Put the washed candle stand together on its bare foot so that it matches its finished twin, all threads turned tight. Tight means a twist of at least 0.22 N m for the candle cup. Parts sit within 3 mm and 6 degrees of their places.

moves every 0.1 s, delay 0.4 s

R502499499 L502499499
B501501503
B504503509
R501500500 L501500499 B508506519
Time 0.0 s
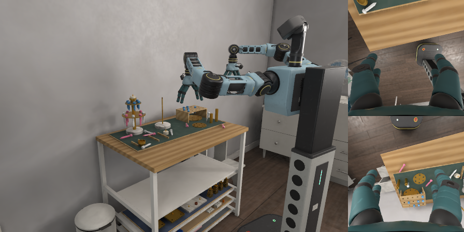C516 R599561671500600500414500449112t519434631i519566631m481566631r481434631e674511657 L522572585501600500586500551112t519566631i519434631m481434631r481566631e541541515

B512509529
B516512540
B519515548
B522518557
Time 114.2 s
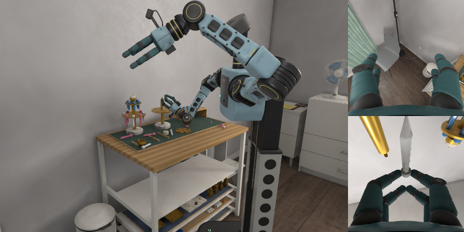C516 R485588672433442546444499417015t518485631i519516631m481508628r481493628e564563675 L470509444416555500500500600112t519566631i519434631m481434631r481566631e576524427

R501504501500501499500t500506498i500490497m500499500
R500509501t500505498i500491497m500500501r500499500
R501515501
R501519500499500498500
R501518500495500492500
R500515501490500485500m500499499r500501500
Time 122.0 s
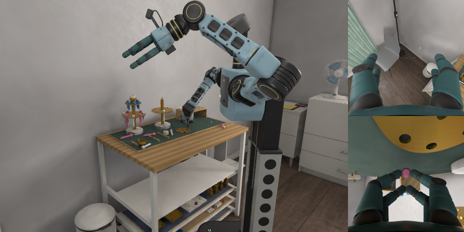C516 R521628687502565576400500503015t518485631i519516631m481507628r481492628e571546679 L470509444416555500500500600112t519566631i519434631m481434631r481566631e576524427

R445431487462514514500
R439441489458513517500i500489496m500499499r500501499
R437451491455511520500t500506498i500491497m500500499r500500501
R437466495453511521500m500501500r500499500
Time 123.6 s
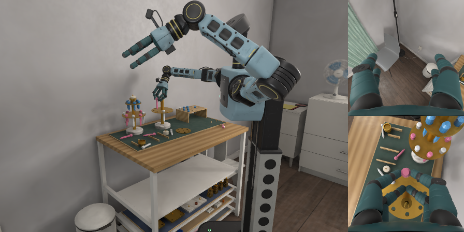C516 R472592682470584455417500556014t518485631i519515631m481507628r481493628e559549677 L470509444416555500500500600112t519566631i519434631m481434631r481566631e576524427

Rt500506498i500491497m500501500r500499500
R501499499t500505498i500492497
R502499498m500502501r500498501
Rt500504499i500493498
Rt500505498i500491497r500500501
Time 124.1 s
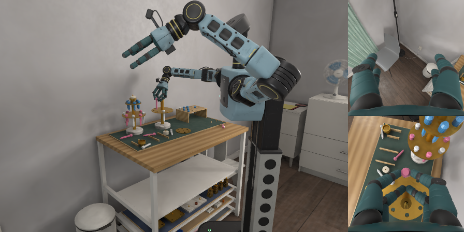C516 R472592682469584455417500556015t518485631i519515631m481507628r481493628e559549677 L470509444416555500500500600112t519566631i519434631m481434631r481566631e576524427

Rt500506498m500499499r500501499
Rm500499499r500501499
Rt500505499
hold
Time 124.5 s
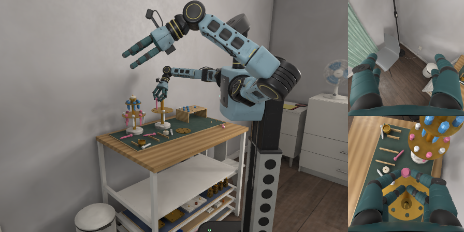C516 R472592681469584455417500556015t518484631i519516631m481508629r481491629e560549677 L470509444416555500500500600112t519566631i519434631m481434631r481566631e576524427

R501502499499500500500
R502506498497500500500
R502512498
R502517498497500500500i500492497m500501501r500499501
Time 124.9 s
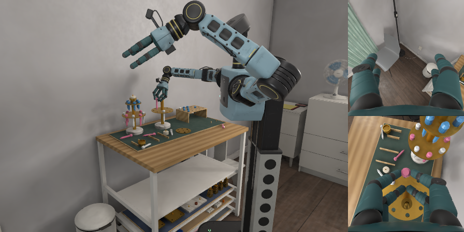C516 R472592681469584455417500556015t518484631i519516631m481508628r481492628e560549677 L470509444416555500500500600112t519566631i519434631m481434631r481566631e576524427

R502520499502500498500t500504498m500502501
R501520499510500494500i500493498r500498501
R501519498520500487500m500502501
R500518497530499480500t500505499m500501500r500499500
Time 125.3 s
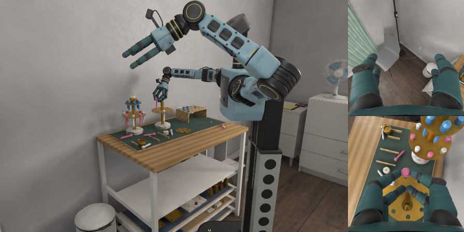C516 R472595681469583453417501556015t518484631i519516631m481508628r481492628e560550677 L470509444416555500500500600112t519566631i519434631m481434631r481566631e576524427

R499516497535500477500t500506498i500489496m500497499r500503499
R498515497534500479500t500507498m500496498r500504498
R498514498527500484500
R499517498517500490500t500506498i500490496m500499499r500501499
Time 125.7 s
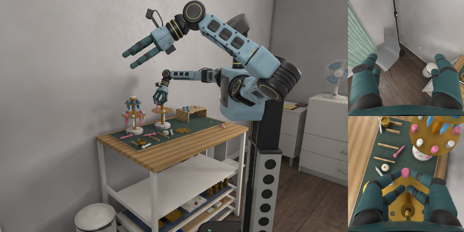C516 R472601681476590463417502556015t518484631i519516631m481509629r481490629e557551676 L470509444416555500500500600112t519566631i519434631m481434631r481566631e576524427

R501515499t500503499i500495498
R502511500t500499500i500500501m500501500r500499500
Rt500498500i500502500m500503501r500497501
Rt500496500i500504500m500505501r500495501
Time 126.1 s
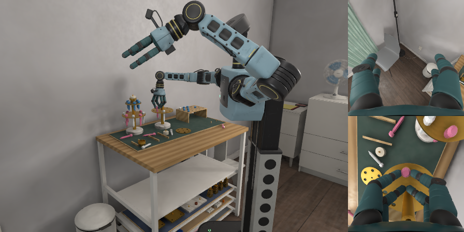C516 R472607680497600494417501556015t518485631i519516631m481507628r481493628e549554673 L470509444416555500500500600112t519566631i519434631m481434631r481566631e576524427

Rt500490500i500509499m500512502r500488502
Rt500492500m500513502r500487502
Rt500495500i500506500m500512502r500489502
Ri500502500r500492501
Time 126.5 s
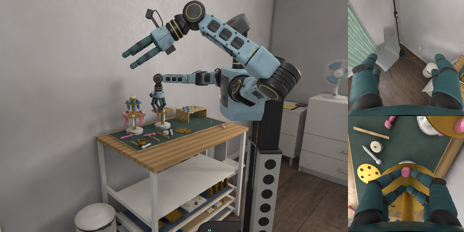C516 R472610681500600499417501556018t518483631i519517632m481508628r481491628e548555673 L470509444416555500500500600112t519566631i519434631m481434631r481566631e576524427

Rm500505501
hold
hold
hold
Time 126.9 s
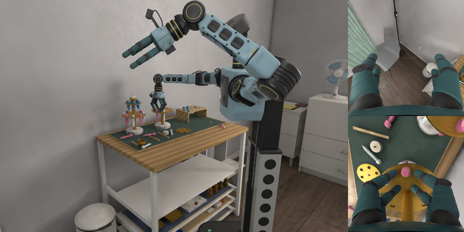C516 R472611681500600499417501556034t518475631i519525631m481522630r481478631e548555673 L470509444416555500500500600112t519566631i519434631m481434631r481566631e576524427

R501494500
R500487499500501501500t500501500
R498479494500502504500t500505499i500494499m500494499r500506499
R494475485500505508500t500502500i500498500m500498500r500502500
R487481469499511516500t500505498i500492498m500492498r500507498
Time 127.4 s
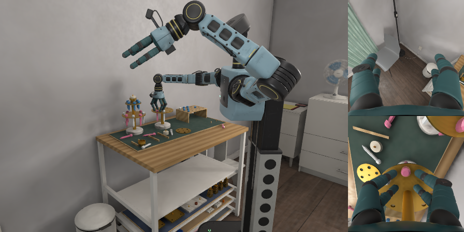C516 R472610681500600499417501556034t518475631i519525631m481524631r481475631e548555673 L470509444416555500500500600112t519566631i519434631m481434631r481566631e576524427

R482492453497518524500t500499501i500500501m500501501r500499501
R482511442493524530500
R486528437488527532500t500498501i500503501m500503501
R494546440483528531500
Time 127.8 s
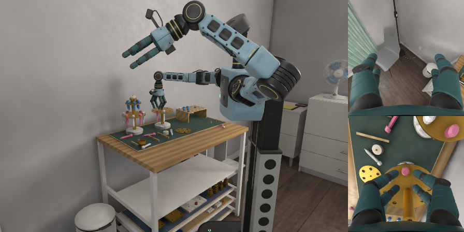C516 R470604677493600499420495560028t518478631i519522631m481521631r481479630e551554674 L470509444416555500500500600112t519566631i519434631m481434631r481566631e576524427

R501557447478527530500
R508562457473523528500
R512559466471519525500
R514548475473512519500
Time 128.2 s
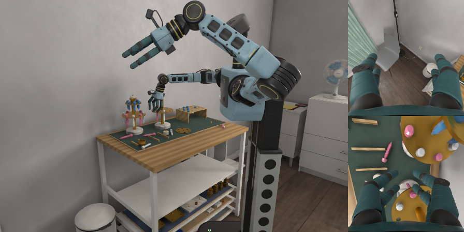C516 R464612658458591498448478583029t518477631i519523631m481522631r481478631e559552677 L470509444416555500500500600112t519566631i519434631m481434631r481566631e576524427

R512535483478507513500
R509521490486503507500
hold
hold
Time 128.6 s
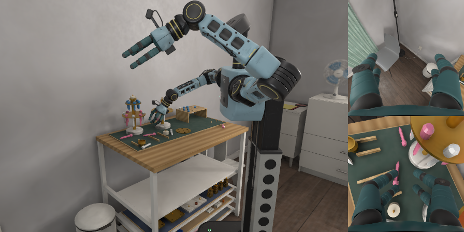C516 R465628648437577488470490595029t518477631i519523631m481522631r481477631e565553678 L470509444416555500500500600112t519566631i519434631m481434631r481566631e576524427

hold
hold
hold
R500504499
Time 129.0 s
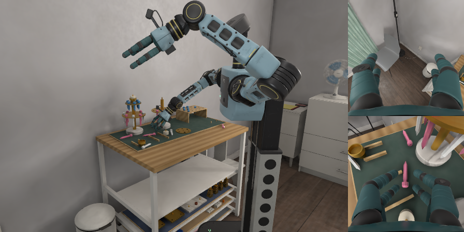C516 R467633646432571481473500596029t518477631i519523631m481522631r481477631e566554678 L470509444416555500500500600112t519566631i519434631m481434631r481566631e576524427

R498509498
R496515497
R495519497500499500500e490513496
R495518497
R495515498
R497510498
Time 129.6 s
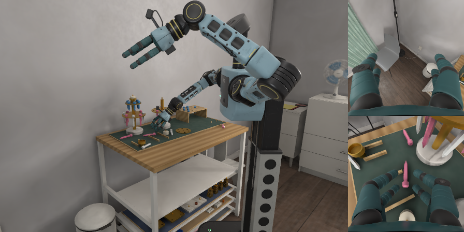C516 R466635645432571481473500596029t518477631i519523631m481522631r481477631e565556677 L470509444416555500500500600112t519566631i519434631m481434631r481566631e576524427

hold
hold
Rt500505500i500495500m500495500r500505500
hold
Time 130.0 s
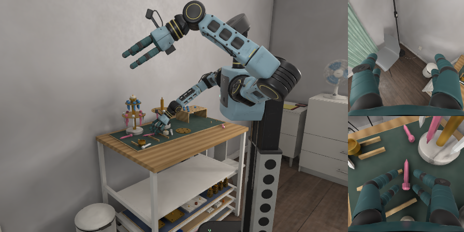C516 R464641645432571480472500596029t518477631i519523631m481522631r481477631e562559676 L470509444416555500500500600112t519566631i519434631m481434631r481566631e576524426

Rt500505500i500495500m500495500r500505500
Rt500505500i500495500m500495500r500505500
Rt500503499i500495499m500495499r500505499
Rt500510496i500485494m500485494r500515494
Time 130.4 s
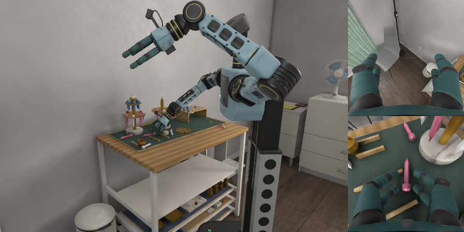C516 R464641644432571480472500596023t518481631i519520631m481520631r481480631e562560676 L470509444416555500500500600112t519566631i519434631m481434631r481566631e576524426

Rt500514493i500478489m500477489r500523489
Rt500512495i500481491
Rt500505498i500491496m500481491r500519491
Rt500498501i500502501m500489496r500510496
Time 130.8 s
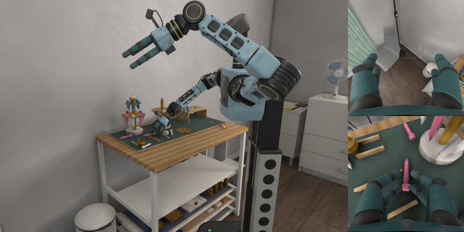C516 R464641644432571480472500596011t518486630i519513630m481516631r481484631e562560676 L470509444416555500500500600112t519566631i519434631m481434631r481566631e576524426

Rt500494503i500509504m500497499r500503499
Rt500494502i500509503
Rt500497501i500504502m500494498r500506498
R501498500t500504499i500495498m500488496r500512496
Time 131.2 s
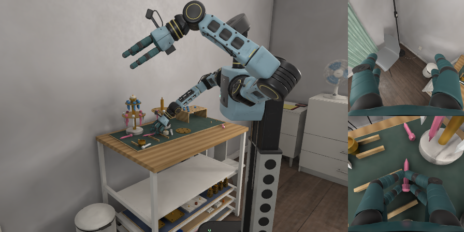C516 R464641644432571480472500596000t518492628i519504626m481515630r481485630e562560676 L470509444416555500500500600112t519566631i519434631m481434631r481566631e576524426

R501492500t500509496i500487494m500482492r500518492
R502483501502498500500i500487494m500481492r500519492
R507470504510492499500t500504498i500493497m500483493r500517493
R514459508521485498500t500499500i500500501m500488495r500512495
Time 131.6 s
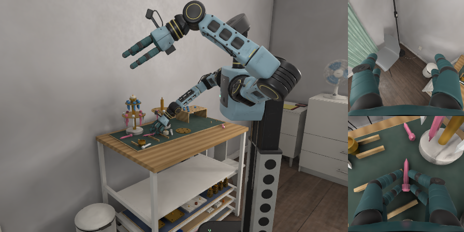C516 R464641644432571480472500596007t518488629i519510629m481516631r481484631e562560676 L470509444416555500500500600112t519566631i519434631m481434631r481566631e576524426

R521453511531477497500t500493502i500509503m500497499r500503499
R525452513537472496500t500494502
R528454516540468495500t500497501i500505501m500494498r500506498
R529455517541466494500t500505499i500495498m500487495r500513495
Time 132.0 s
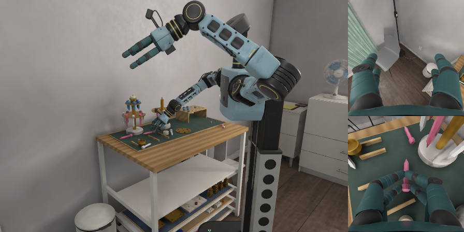C516 R466632646435574483464489592000t518491628i519505627m481515630r481485630e564554677 L470509444416555500500500600112t519566631i519434631m481434631r481566631e576524426

R530456519542466492500t500511496i500485493m500479491r500521491
R531456520541466491500t500512495i500482491m500476488r500525488
R531456521541466489500t500507497i500488494m500478490r500522490
R531457523541466488500t500501500i500498500m500486495r500514495e524475496
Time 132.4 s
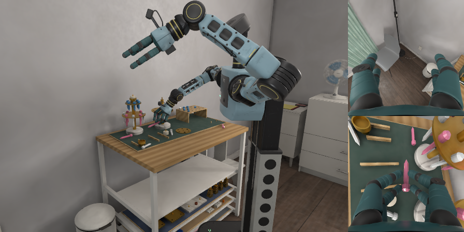C516 R474618651442581496436457564003t518489629i519509628m481515630r481484630e571544679 L470509444416555500500500600112t519566631i519434631m481434631r481566631e576524426

R530460525541466487500t500493503i500509504m500496499r500503499
R529462527541466486500i500509503m500497499r500503499
R527466530541467484500t500494503i500509504m500499501r500501501
R525471533541468483500m500498500
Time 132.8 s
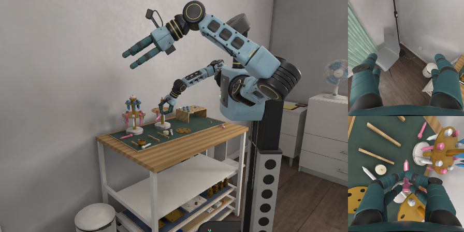C516 R484605658449585513416448515000t518492628i519505627m481515631r481485630e578534678 L470509444416555500500500600112t519566631i519434631m481434631r481566631e576524426

R521480536541469483500t500499501r500503500
R517489538539471483500
R511496533532477486500m500496499r500504499
R507501526524483489500r500505499
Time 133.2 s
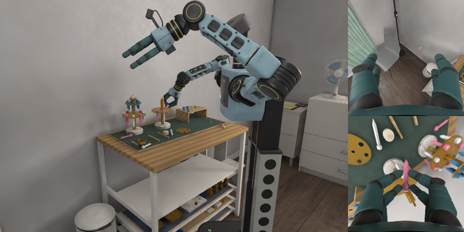C516 R491595666454583530412462470012t518485631i519513630m481516632r481483632e585527676 L470509444416555500500500600112t519566631i519434631m481434631r481566631e576523427

R504502516515490493500m500495499
hold
Rr500505499
R502500500501500500500m500494498r500506498
